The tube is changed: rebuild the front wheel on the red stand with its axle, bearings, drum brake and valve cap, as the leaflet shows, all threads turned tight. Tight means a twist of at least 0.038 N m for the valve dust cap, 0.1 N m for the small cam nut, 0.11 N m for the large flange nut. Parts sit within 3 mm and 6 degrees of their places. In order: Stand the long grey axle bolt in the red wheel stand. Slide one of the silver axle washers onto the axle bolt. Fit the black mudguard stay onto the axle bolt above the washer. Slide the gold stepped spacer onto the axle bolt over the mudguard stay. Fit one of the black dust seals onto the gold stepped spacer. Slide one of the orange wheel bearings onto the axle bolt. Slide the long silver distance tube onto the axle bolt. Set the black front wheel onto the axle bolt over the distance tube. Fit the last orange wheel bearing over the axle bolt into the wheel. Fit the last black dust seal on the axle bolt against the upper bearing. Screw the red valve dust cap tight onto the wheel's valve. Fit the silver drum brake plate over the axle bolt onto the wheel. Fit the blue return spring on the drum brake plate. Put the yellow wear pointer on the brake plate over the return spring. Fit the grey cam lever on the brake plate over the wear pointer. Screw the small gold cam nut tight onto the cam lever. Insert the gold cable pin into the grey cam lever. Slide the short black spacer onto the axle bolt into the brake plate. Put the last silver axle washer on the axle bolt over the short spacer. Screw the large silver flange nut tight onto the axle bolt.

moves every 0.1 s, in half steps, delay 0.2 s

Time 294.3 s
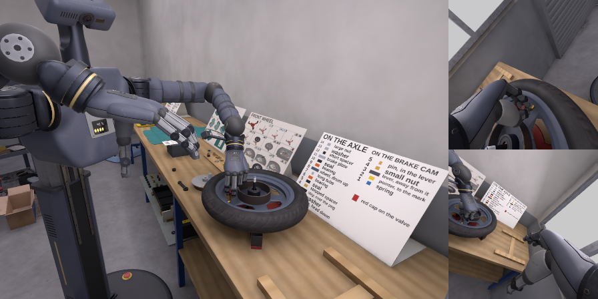C520 R474538346525597507593474527096t515489624i521603625m504605626r487605622l472603603e374526299 L508600429500600500499500600001t515461623i524447625m505442625r490458557l478459552e489531527

L502498498500562500500e514516468
L500498498500564500500t499487495m500508497r500499499
L500498498500564500500t499485494i498506497m500508496
L498498500500564500500t499483493i498508497m500509496
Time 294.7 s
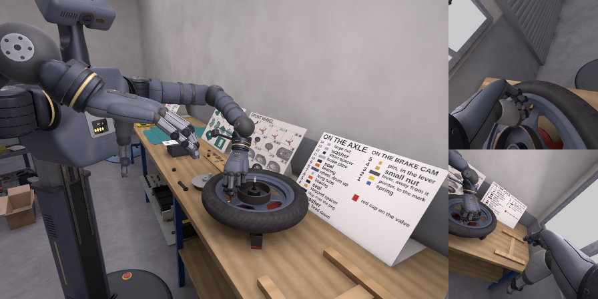C520 R474538346525597507593474527096t515489624i521603625m504605626r487605622l472603603e374526299 L508599429500600500540500592000t516460623i524447625m505442625r490458556l478458551e492534521

L498498500500564500500t498482492e518504448
L498498498500558500500m501509496
L498498498502536500500t495483493
L496498498502514500500t499483493i497509496
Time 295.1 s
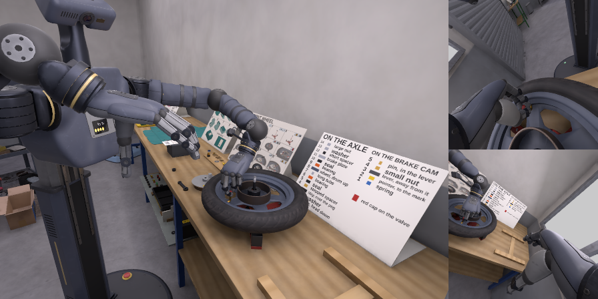C520 R474538346525597507593474527096t515489624i521603625m504605626r487605622l472603603e374526299 L509600429500600500577500564000t519459623i524448625m505444624r490457556l478458551e495537511

hold
hold
L496498500500476500500
L496498498502454500500
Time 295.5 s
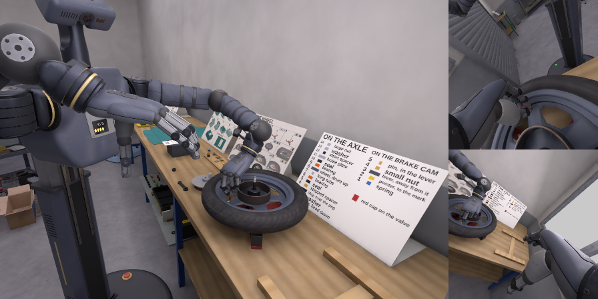C520 R474538346525597507593474528096t515489624i521603625m504605626r487605622l472603603e374526299 L509600429500600500580500560000t521459623i524447625m506444624r490457556l478458551e496537509

L496498500502446500500
L496498502500444500500t496483493e486488544
L496498500500444500500
L498498500500448500500t498487495i498506498m500507497
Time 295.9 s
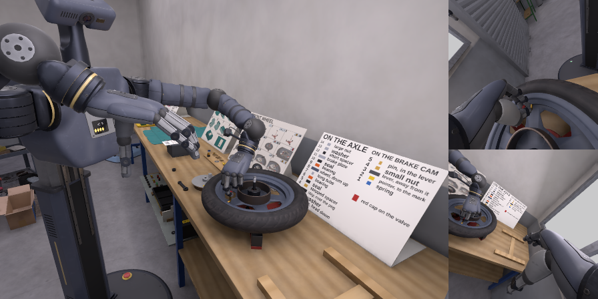C520 R474538346525597507593474527096t515489624i521603625m504605626r487605622l472603603e374526299 L508599429500600500548500588000t519459623i524449624m506442625r490457556l478458551e493536518

L498498500500468500500t501495498i500501500m500503499
L498500500500488500500t502500500i501497501m500501500
Lt502502499i501496500m500499499
Lt502502499i500495500m500498499
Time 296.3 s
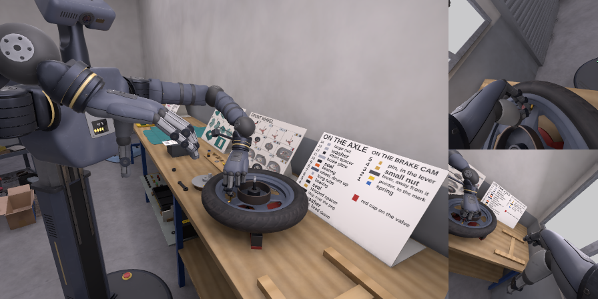C520 R474538346525597507593474527096t515489624i521603625m504605626r487605622l472603603e374526299 L508599429500600500530500595001t518460624i524449625m506441626r490457556l478458551e491534523

Lt501503500i500494500m500497499
Lt498506501i500490501m500495500r500501504l500501504
Lt497506501r500501503l500501503
Lt496505501m500499500r500502506l501502506
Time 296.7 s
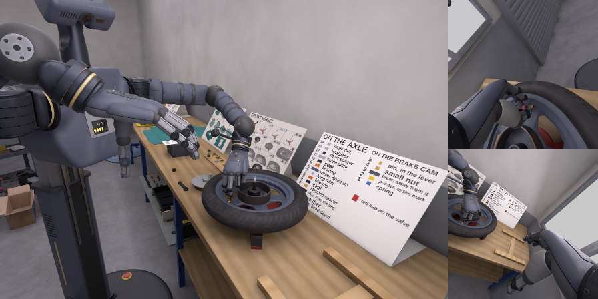C520 R474538346525597507593474527096t515489624i521603625m504605626r487605622l472603603e374526299 L508599429500600500530500595010t519464623i524441625m506437625r490458557l478459552e491534523

Li500499500m500502500r500501504l500501503
Lm500502500l500500503
Lt499501500r500500502l500500502
Lr500500502
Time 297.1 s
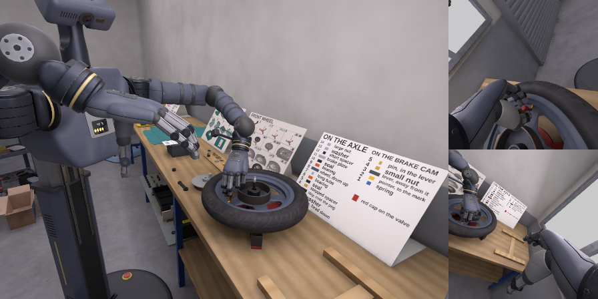C520 R474538346525597507593474527096t515489624i521603625m504605626r487605622l472603603e374526299 L508599429500600500530500595017t515469624i524437625m506437625r490459563l478460558e491534523

Lr500500502
Lr500500502l501500501
hold
hold
hold
L500502500
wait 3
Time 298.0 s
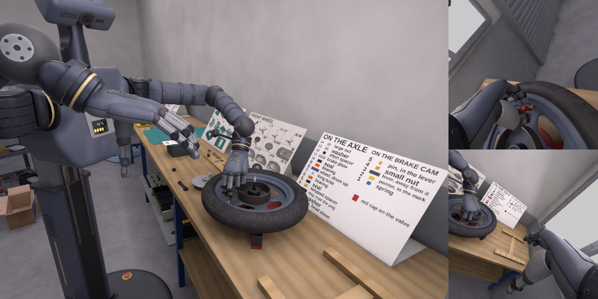C520 R474538346525597507593474527096t515489624i521603625m504605626r487605622l472603603e374526299 L508600429500600500530500595018t515470624i524437625m506437625r490459565l479461559e491534523

L500498500
L502498498t500496500i500503500m500504500
Li500504500m500505500
Lt500496500i500504500m500505500
Lt500496500i500504500m500505500
Lt500496500i500504500m500501500
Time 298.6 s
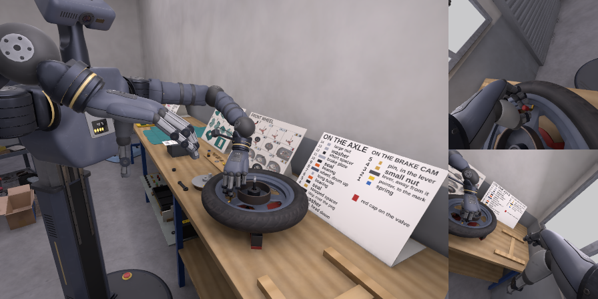C520 R474538346525597507593474527096t515489624i521603625m504605626r487605622l472603603e374526299 L508599429500600500530500595010t515466624i524440625m506441625r490459565l479461559e491534523

Lt500496500i500504500
Lt500501500i500505500
hold
Lt500495498i499501499m500503498
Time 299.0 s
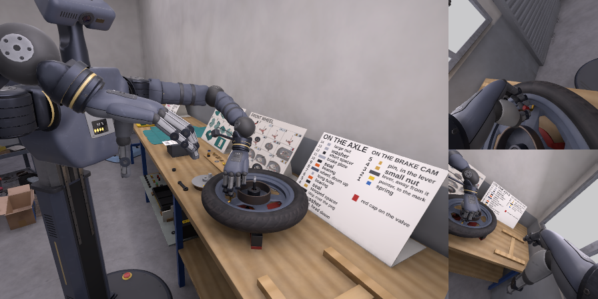C520 R474538346525597507593474527096t515489624i521603625m504605626r487605622l472603603e374526299 L508599429500600500530500595006t515463625i524444626m506441626r490459565l479461559e491534523

Lt500492498i499501498m500504498r500500497l500500498
Lt500495499i499500499m500503499
Li499502499r500500497l500500497
Lt500495499r500500497
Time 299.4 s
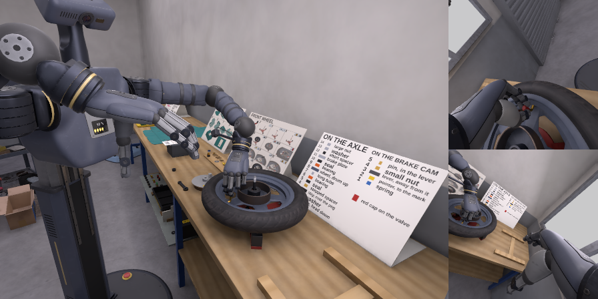C520 R474538346525597507593474527096t515489624i521603625m504605626r487605622l472603603e374526299 L508600429500600500530500595004t515463624i524445625m506442625r490459564l479460558e491534523

Li499503499l501499498
Lm500504498r500499498l501499498
Lr500499498l500499498
L498500504500502500500
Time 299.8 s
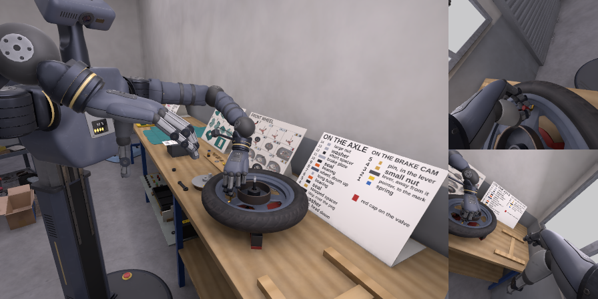C520 R474538346525597507593474527096t515489624i521603625m504605626r487605622l472603603e374526299 L508600429500600500530500595004t515462624i523445625m506442625r490459560l479460555e491534523

L498500506t500494498m500504499l500500499
L496500506500502500500
L496500506500504500500e498494506
Lr500499499l500500499e500492502
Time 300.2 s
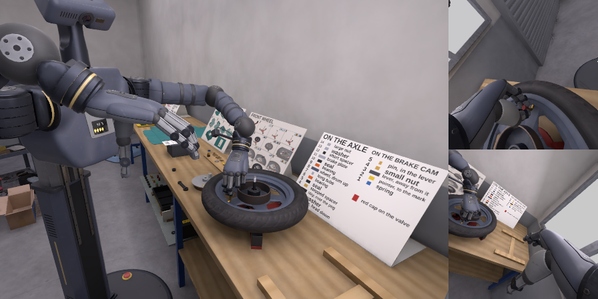C520 R474538346525597507593474527096t515489624i521603625m504605626r487605622l472603603e374526299 L508599429500600500531500595004t515462624i523445625m507442626r490459559l478459553e491534523

hold
Lr500499499
Lm499505498
Lt500495498m499504498
Lt500498500i500501500m500501500
Lt500501500i500499500m501499500
Lt500502500i500498500m501497500
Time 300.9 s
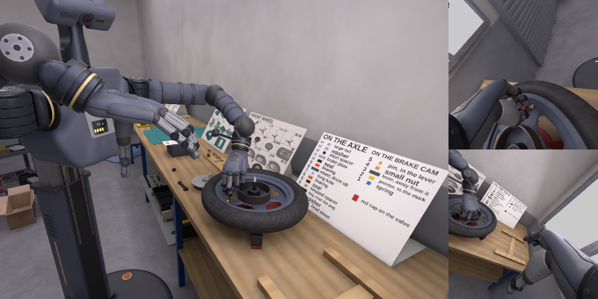C520 R474538346525597507593474527096t515489624i521603625m504605626r487605622l472603603e374526299 L507600430500600500532500595004t515463624i523445625m506442626r490457558l478459552e491533523

Lt500503500i500496500m500496500
Lt500504500i500495500m500496500
Lt500509500i500490500m500492500r500500502l501501502
Lt500508500m500494500r500502506l501502503
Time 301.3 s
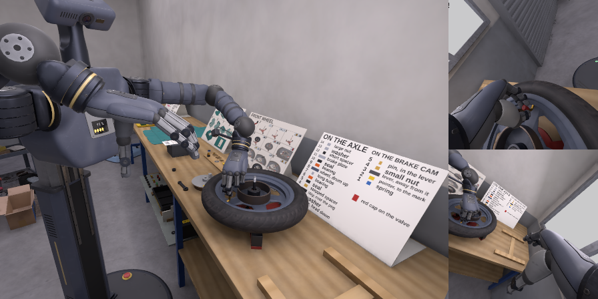C520 R474538346525597507593474527096t515489624i521603625m504605626r487605622l472603603e374526299 L508600430500600500532500595012t515466624i524441625m507438626r490457558l478459552e491533523

Ll500501505
Lr500500503l500500504
Lr500500502
Lr500500502l500500502
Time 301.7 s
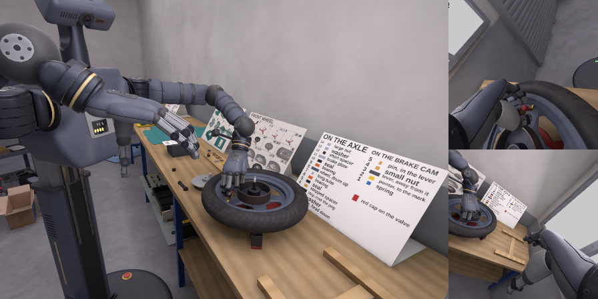C520 R474538346525597507593474527096t515489624i521603625m504605626r487605622l472603603e374526299 L508600430500600500532500595026t515473624i524433625m507432626r490459564l478461557e491533523

hold
Lr500501501
hold
Ll501500500
Le496526502
Le492546504
Le488554506
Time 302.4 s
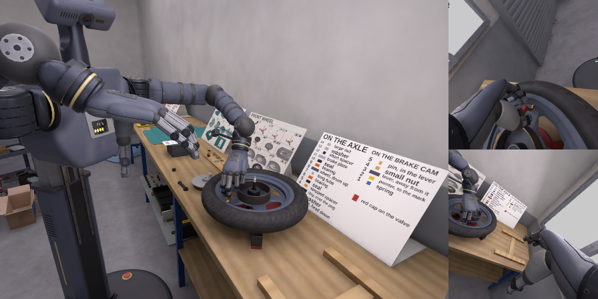C520 R474538346525597507593474527096t515489624i521603625m504605626r487605622l472603603e374526299 L507599430500600500533500595027t515474624i524433625m507432626r490460566l479461559e491535524

Le488554502
Le486556500
Le486554496
Le484554494
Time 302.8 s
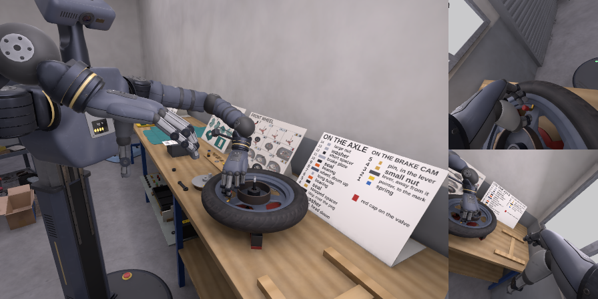C520 R474538346525597507593474527096t515489624i521603625m504605626r487605622l472603603e374526299 L508599430500600500532500595027t515474624i524433625m507432626r490460566l479461559e488547524

Le484556490
Le482556488
Le480556484
L500500500500500500500e480556478
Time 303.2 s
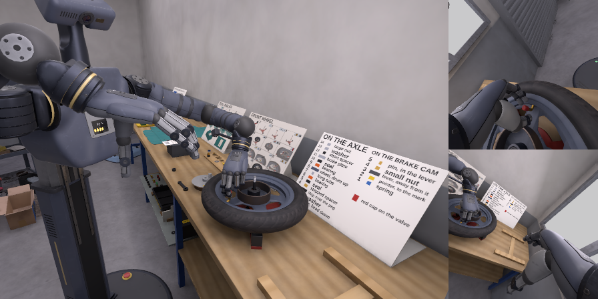C520 R474538346525597507593474527096t515489624i521603625m504605626r487605622l472603603e374526299 L507600430500600500532500595027t515474624i524433625m507432626r490460566l479461559e484559522

Le478556474
Le476556470
Le476556464
Le476554460
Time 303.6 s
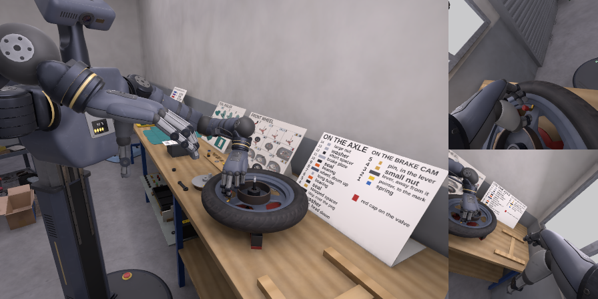C520 R474538346525597507593474527096t515489624i521603625m504605626r487605622l472603603e374526299 L508600430500600500532500595027t515474624i524433625m507432626r490460566l479461559e479572517

Le482534472
hold
hold
hold
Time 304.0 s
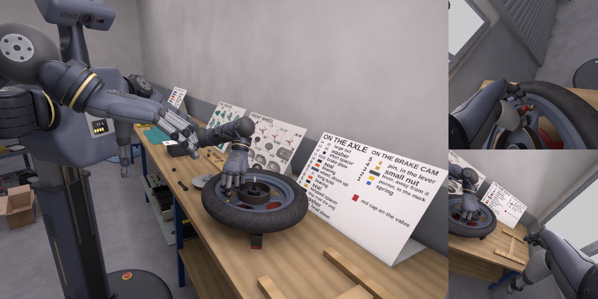C520 R474538346525597507593474527096t515489624i521603625m504605626r487605622l472603603e374526299 L508600430500600500532500595027t515474624i524433625m507432626r490460566l479461559e476579511

hold
L502480500
L504462502t500504500i500496500m500497499
L498466524500496500500t500506500i500494500m500494499
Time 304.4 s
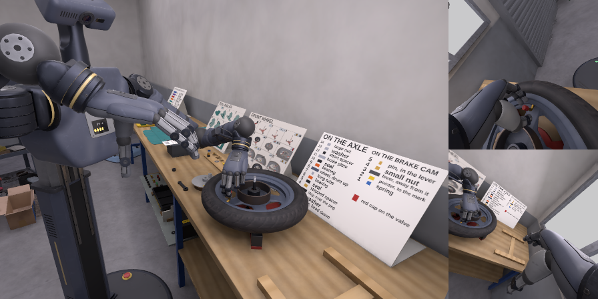C520 R474538346525597507593474527096t515489624i521603625m504605626r487605622l472603603e374526299 L508598430500600500532500595027t515474624i524433625m507432626r490460566l479461559e476579511

L488480554500490500500m500495500
L472492584500486500500
L460500606500486500500
L454506614500484502500
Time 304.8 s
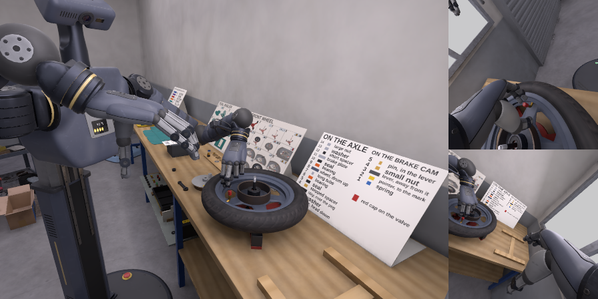C520 R474538346525597507593474527096t515489624i521603625m504605626r487605622l472603603e374526299 L505593441500600500526500597038t514479624i524427625m507426625r490460566l479461559e473577521

L454506612500484502500e416476612
L456510604500486500500e412466604
L458514598500486500500e408454596
L462522592500488502500e406460576
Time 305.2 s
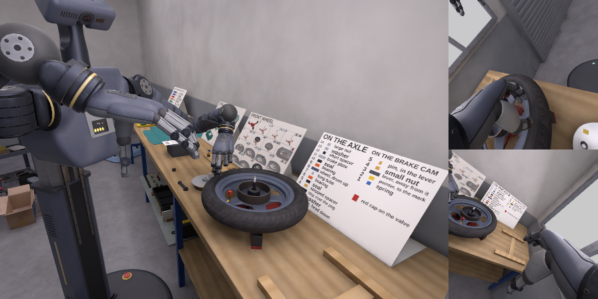C520 R474538346525597507593474527096t515489624i521603625m504605626r487605622l472603603e374526299 L494595467501600499513500599038t514479624i524427625m507426625r490460566l479461559e455572546

L466532586502490502500e400504540
L466540582502490500500e396532514
L468548578502490500500e398528506
L472550570502492502500
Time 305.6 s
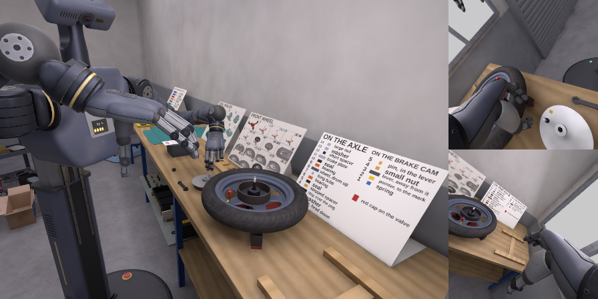C520 R474538346525597507593474527096t515489624i521603625m504605626r487605622l472603603e374526299 L487600484501600499506501600038t514480624i524427625m507426625r490460566l479461559e432570556

L478542552502494502500
L486530532
L494516514
hold
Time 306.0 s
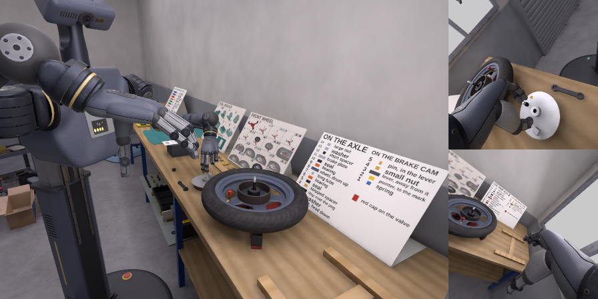C520 R474538346525597507593474527096t515489624i521603625m504605626r487605622l472603603e374526299 L482609496500600500501500600038t514480624i524427625m507426625r490460566l479461559e418573556

hold
hold
L502514492500498500500
L502526486
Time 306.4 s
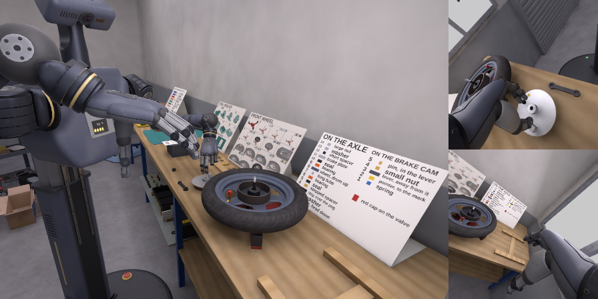C520 R474538346525597507593474527096t515489624i521603625m504605626r487605622l472603603e374526299 L482610496500600500501500600038t514480624i524427625m507426625r490460566l479461559e418573556

L502530490
L502530496
L500530498
L498528500
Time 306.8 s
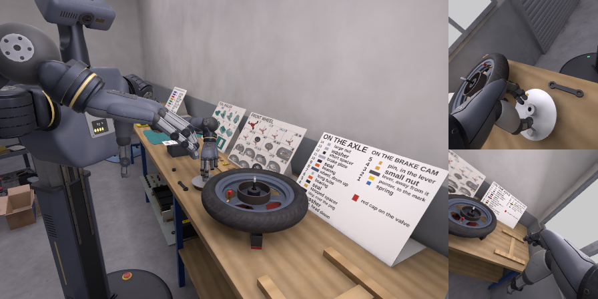C520 R474538346525597507593474527096t515489624i521603625m504605626r487605622l472603603e374526299 L483617494500600500501500600038t514480624i524427625m507426625r490460566l479461559e418575555

L498516500
L500506500
hold
Lt501495500i500503500m499504500
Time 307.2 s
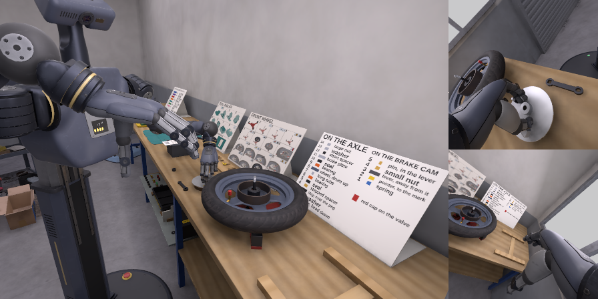C520 R474538346525597507593474527096t515489624i521603625m504605626r487605622l472603603e374526299 L482620494500600500501500600038t514480624i524427625m507426625r490460566l479461559e417576554

Lt501494500i500504500m500505500
Lm500505500
Lt500495500i500504500m500506500
Lt500496500i500504500m500505500
Lt500496500m500506500
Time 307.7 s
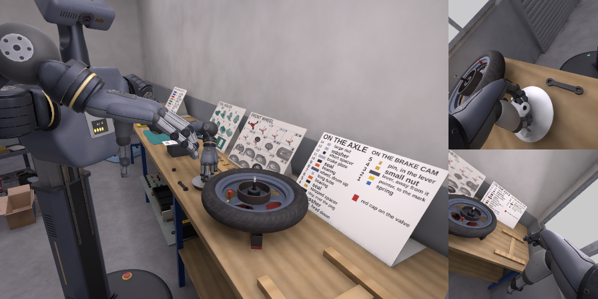C520 R474538346525597507593474527096t515489624i521603625m504605626r487605622l472603603e374526299 L482620494500600500501500600028t515474624i524430625m507431626r490460566l479461559e417576554

Lt500501500i500504501m500501500
Li500501500
Lt501488497i499504499m499507497r500500499l500500499
Lt502476493i499509497m499512495r500500497l500500497
Lt502477493m499512495
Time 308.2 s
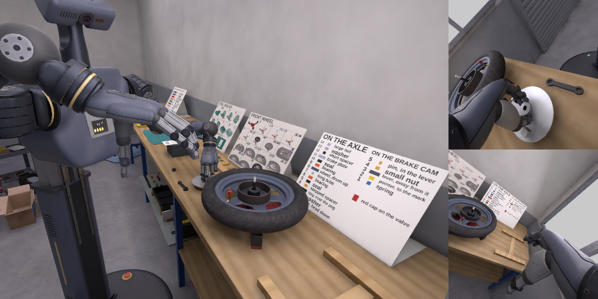C520 R474538346525597507593474527096t515489624i521603625m504605626r487605622l472603603e374526299 L482620494500600500501500600023t515472624i524434625m507434626r490460566l479461559e417576554

Lt502476491i499511496m499513494r500500497l501500497
Lt503473490i498512496m499515494r500500497
Lt503471488i498514495m499516493r500500497l501499498
Lr500500497l500500498
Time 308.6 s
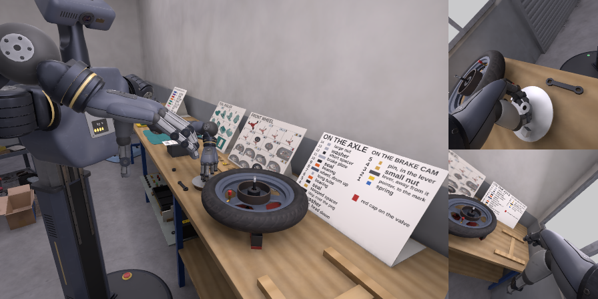C520 R474538346525597507593474527096t515489624i521603625m504605626r487605622l472603603e374526299 L483620494500600500501500600020t515470624i524435625m506435625r491460562l479461555e417576554

L500496500r500500497l500500498
L500484500m500516493l500500498
L500468500
L502456496r499499499l500499499
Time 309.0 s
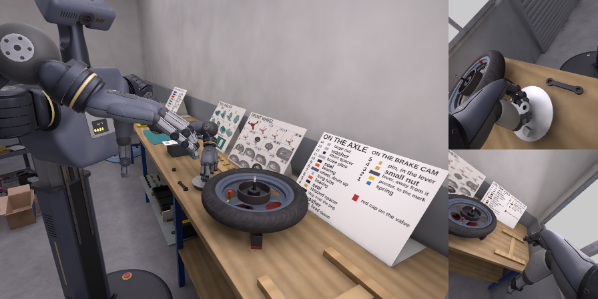C520 R474538346525597507593474527096t515489624i521603625m504605626r487605622l472603603e374526299 L483619494500600500501500600019t516469624i525435625m505435625r491460558l479460553e417576555

L504444494
L508424490500502500500
L512404486t501472488r500499499l500499499
L518394480500504502500
